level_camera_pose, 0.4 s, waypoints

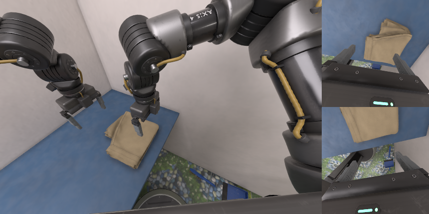R -50 348 258, 0 100 -1, 44 0 90, 110. L -291 347 289, 0 100 0, 44 0 90, 110. Base. Camera 629, 0 72 70, 100 0 0
R488587315500600499544500590110 L427587322500600500544500590110 B500500500

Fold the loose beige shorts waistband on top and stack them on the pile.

done
